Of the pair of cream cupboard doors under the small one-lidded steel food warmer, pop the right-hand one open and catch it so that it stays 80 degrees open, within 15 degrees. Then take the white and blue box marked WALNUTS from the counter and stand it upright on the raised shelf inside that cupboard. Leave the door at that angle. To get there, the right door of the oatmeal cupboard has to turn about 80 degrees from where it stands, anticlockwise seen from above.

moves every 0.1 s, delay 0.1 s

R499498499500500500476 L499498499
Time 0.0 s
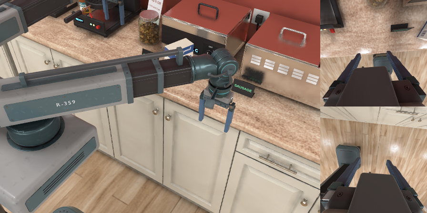C544 R544698437500600500584500445080e520635430 L449698602500600500583500445080e434635582

R495498508502500499500 L493498491
R488498521504500497500 L484498478
R480498534506500496500 L476498465
R475497542508500495500 L471498457
R474496546509500495500 L469498454
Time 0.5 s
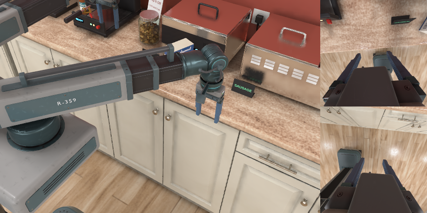C544 R537698450505600508584500445056e510635436 L440698589500600500583500445080e425635569

R474495547509500495500 L468498453
R474495547509500495500 L469499454
R474494547509500494500 L469499454
R474493547509500494500 L472499458
R474492547509500495500 L476499464
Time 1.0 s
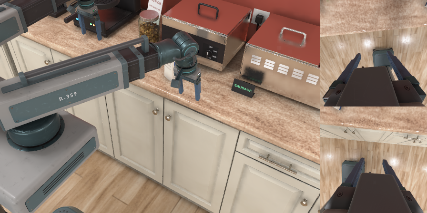C544 R524696476516596523584499445056e493635448 L423698565501600501583500445080e409635545

R474492547509500495500 L484499477
R475491546509500495500 L493499491
R475490546509499495500
R475489546509499495500 L500499500
R474489546509500495500
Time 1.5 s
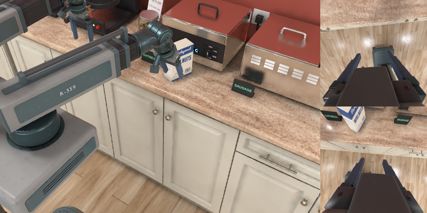C544 R512692499524590536584500445056e481635458 L419698560500600500583500445080e405635539

R474488545509500495500
R477488541508500495500
R482490533507500496500
R488493521
R494496508502499499500
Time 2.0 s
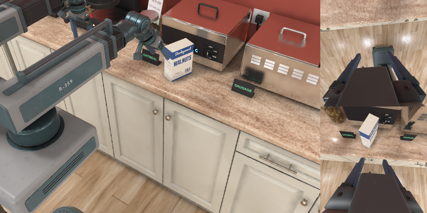C544 R501687521531583547584500445056e468635470 L419698560500600500583500445080e405635539

hold
R500498498
hold
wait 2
R499498498 L499499498
hold
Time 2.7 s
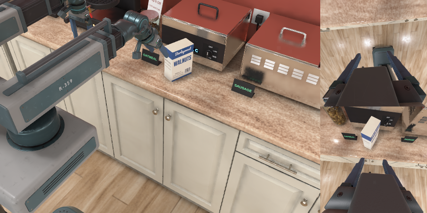C544 R501687522531582548584500446056e466635471 L419698560500600500583500445080e405635539

hold
hold
R499499499
R499501499 L499501499
R499504499 L499504499
R499507499e500509499 L499507499e500509499
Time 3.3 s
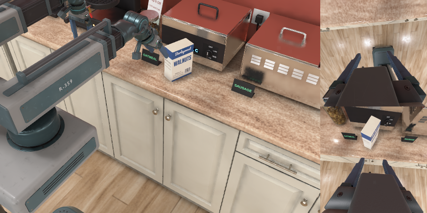C544 R501687521531582548584500446056e466635471 L419699559500600500583500445080e405635539

R500511499e500512499 L499511499e500512500
R500514499e500516499 L499515499e500516500
R499518499e500519499 L500518499e500519500
R499520499e500521500 L500521499e500521500
R499523499e501522501 L500524499e500522500
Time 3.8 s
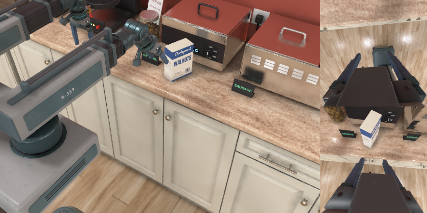C544 R501695521531582548584500446056e466643471 L419707559500600500583500445080e405643539

R499526499e502522503 L499526499e500522500
R499527499e502522503 L499527499e500522500
R500525499e501522501 L499527499e500522500
R500524499e501522500 L499527499e500522500
R499525499e501522501 L499528499e500522500
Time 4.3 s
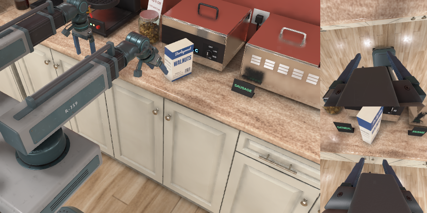C544 R501708521531583547584500446056e467655472 L419719559500600500583500445080e405655539

R499525499e500522501 L500528499e500522500
R499524499e500522500 L500527499e500522500
R500524499e500522500 L500527499e500522500
R500524499e500522500 L499527499e500522500
R500525499e500522500 L499527499e500522500
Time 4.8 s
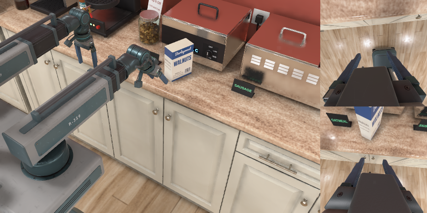C544 R501721521531583547584500446056e467668472 L419732559500600500583500445080e405668539

R499525499e500522500 L499528499e500522500
R499525499e500522500 L500528499e500522500
R499525499e500522501 L500528499e500522500
R499525499e500522501 L499528499e500522500
R499524499e500522500 L499527499e500522500
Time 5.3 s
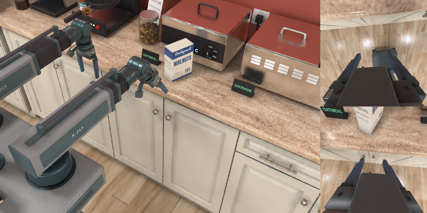C544 R501735521530583547584500446056e467683472 L419745559500600500583500445080e405683539

R500524499e500522500 L499527500e500522500
R500524499e501522500 L500527500e500522500
R500525499e501522501 L500527499e500522500
R499525499e500522501 L500527499e500522499
R499524499e500522500 L499527499e500522500
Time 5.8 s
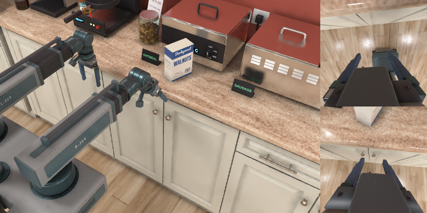C544 R501746521531583547584500446056e467693472 L419757559500600500583500445080e405693539

R499525499e500522501 L499528499e500522500
R500525499e500522501 L499528499e500522500
R500525500e501522501 L500528499e500522500
R500525500e500522501 L500528499e500522500
R499525499e500522500 L500528499e500522500
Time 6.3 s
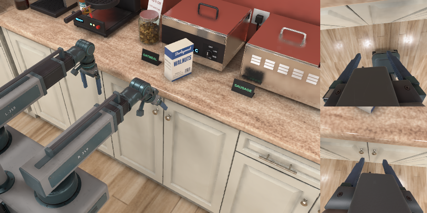C544 R501759521530583547584500446056e467705472 L419769559500600500583500445080e405705539

R499524499e499522499 L499527500e500522500
R499523499e500522500 L499527500e500522500
R499524499e500522500 L499527499e500522500
R500525499e501522501 L500527499e500522499
R500524499e500522501 L500526499e500522500
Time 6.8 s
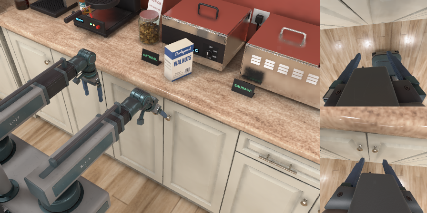C544 R500771521531583547584500446056e467718471 L419782559500600500583500445080e405718539

R500521499e499522499 L500524499e500522500
R499518499e498522497 L499520499e500522500
R499513499e499516498 L499515500e500516500
R499508500e499511500 L500509500e500511500
R500504500e500506500 L500505499e500506500
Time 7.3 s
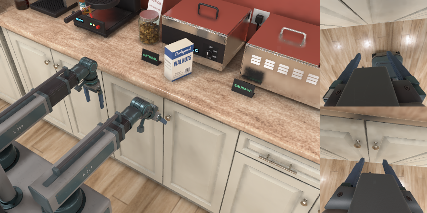C544 R501781521531582548584500446056e466729471 L419792559500600500583500445080e405729539

R500501499
hold
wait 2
R499499500
R499503500e500505500 L499503500e500505500
R500511499e500513500 L499511500e500513500
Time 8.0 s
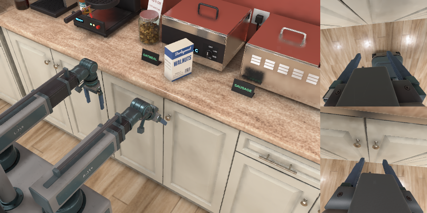C544 R500782521531582548584500446056e466730471 L419793559500600500583500445080e405730539

R500519499e500519500 L500519499e500519500
R500522499e500522501 L500523499e500522500
R499521500e499523500 L500522499e500523500
R499515500e500517500 L500515500e500517500
R499506499e500508500 L500506500e500508500
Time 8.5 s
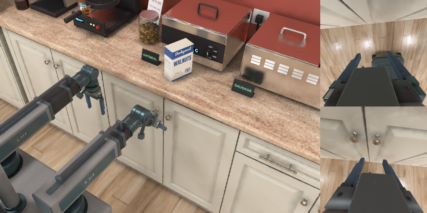C544 R501793521531582548584500446056e466742471 L419805559500600500583500445080e405742539

L499500499
L499498499
hold
hold
R508499508
R516499518500501500500
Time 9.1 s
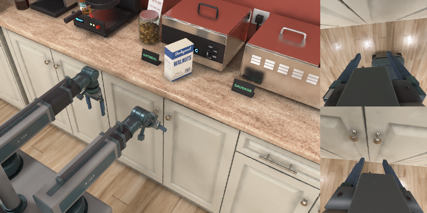C544 R501793521531582548584500446056e466742471 L419805559500600500583500445080e405742539

R521499526
R520499527
R517498524
R512498517
R506498508
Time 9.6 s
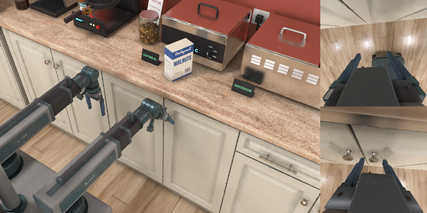C544 R511794534532582548583500445056e476742483 L419805559500600500583500445080e405742539

hold
R499498499501500500460
R499498500501500500460
R500499500500500500460
hold
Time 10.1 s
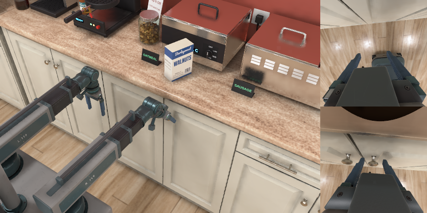C544 R512793536531582548583500445056e477742485 L419805559500600500583500445080e405742539

hold
R499498499500500500460
R499498499500500500467
hold
R499498497
R496498492500497499500
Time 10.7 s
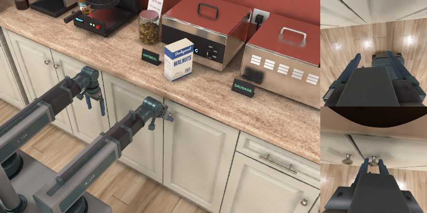C544 R512794536531582548584500445030e477742486 L419805559500600500583500445080e405742539

R493498485500494499500
R489498475500490500500
R487498470500487500500
R487498465500484499500
R487498463500482499500
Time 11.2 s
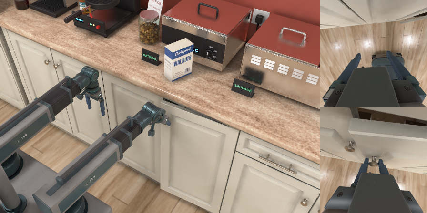C544 R506794526524582552591500458030e476742471 L419805559500600500583500445080e405742539

R489498462500480499500
R491499462500479500500
R493499462500479500500
R495499462500479500500
R497499460500478500500
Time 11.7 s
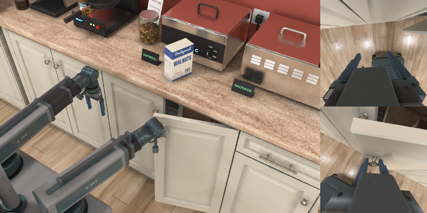C544 R500793506506582557599500490031e478742452 L419805559500600500583500445080e405742539

R499499460500478499500
R502499458500478499500
R504499457500477500500
R507499454500476500500
R510499452500476500500
